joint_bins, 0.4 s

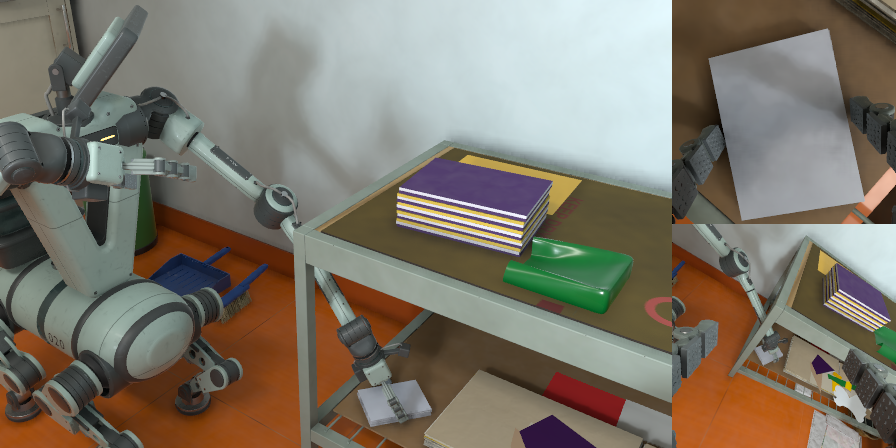R joints 75 49 -33 91 -54 90 -56, 533 -146 853, 1 89 -46, 95 14 29, 116. L joints 55 18 -92 32 -129 49 87, 689 318 155, 27 32 -91, 77 -64 0, 116. Torso joints 14. Camera 1317 -764 1275, -53 71 -46, 81 59 -1

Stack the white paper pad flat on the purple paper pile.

128 128 128 128 128 128 128 255 128 128 128 128 128 128 128 213 128
